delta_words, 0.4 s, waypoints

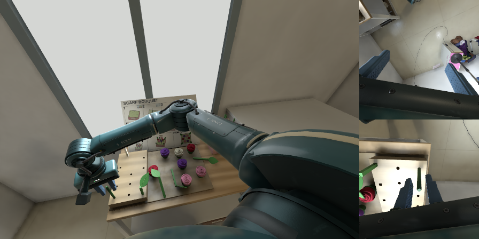R -260 482 215, 0 100 0, -90 0 -44, 26. L -413 235 -88, 1 100 0, -44 1 -90, 110. Base. Head -36 37. Camera 594, 0 60 80, 100 0 0

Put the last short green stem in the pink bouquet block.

R right 0 close 26 B500500500
